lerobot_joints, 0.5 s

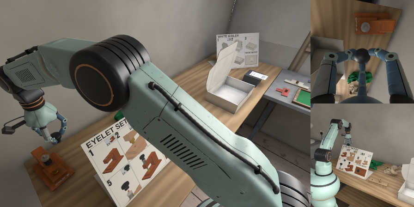R joints -18 46 61 -2 69 41, 607 200 1031, 0 -1 -100, 93 -37 0, 34, tips 0 -25 146, 22 12 146, -22 13 146. Torso joints 317. Base. Camera 78 218 1503, 53 -56 -64, -72 -69 1
{"j1.pos": -18.4, "j2.pos": 46.2, "j3.pos": 61.0, "j4.pos": -1.8, "j5.pos": 68.7, "j6.pos": 41.0, "grip.pos": 24, "thumb_x.pos": 0.0, "thumb_y.pos": -24.7, "thumb_z.pos": 145.7, "index_x.pos": 21.6, "index_y.pos": 12.0, "index_z.pos": 145.9, "middle_x.pos": -21.9, "middle_y.pos": 12.5, "middle_z.pos": 145.7, "t1.pos": 316.6, "forward.pos": 0.0, "left.pos": 0.0, "turn_left.pos": 0.0}

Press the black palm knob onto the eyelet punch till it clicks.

{"j1.pos": -23.2, "j2.pos": 51.0, "j3.pos": 51.1, "j4.pos": -1.8, "j5.pos": 73.8, "j6.pos": 45.7, "grip.pos": 14, "thumb_x.pos": 0.0, "thumb_y.pos": -0.9, "thumb_z.pos": 133.7, "index_x.pos": -6.6, "index_y.pos": -5.6, "index_z.pos": 126.9, "middle_x.pos": 6.2, "middle_y.pos": -5.2, "middle_z.pos": 127.7, "t1.pos": 316.6, "forward.pos": 0.0, "left.pos": -0.1, "turn_left.pos": 0.0}
